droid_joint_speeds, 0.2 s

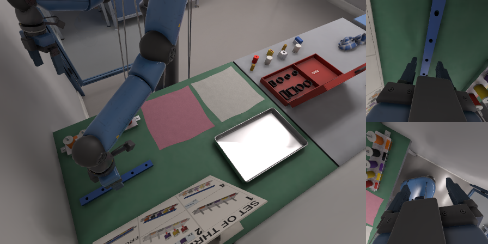R joints 3 -21 135 1 -100 -3, 344 -228 1022, 25 0 -97, 0 -100 0, 94. L joints -5 25 58 0 -83 -30, 579 174 883, 1 0 -100, -57 -82 0, 50. Torso joints 831. Base. Camera 661 440 1530, -49 -19 -85, -40 92 2

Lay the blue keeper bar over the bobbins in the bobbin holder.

[0.00, 0.00, 0.00, 0.00, 0.00, 0.00, 0.00, 0.00, 0.09, -0.42, 0.00, 0.33, 0.00, 0.50, 0.000, 0.000, 0.000, 0.00]
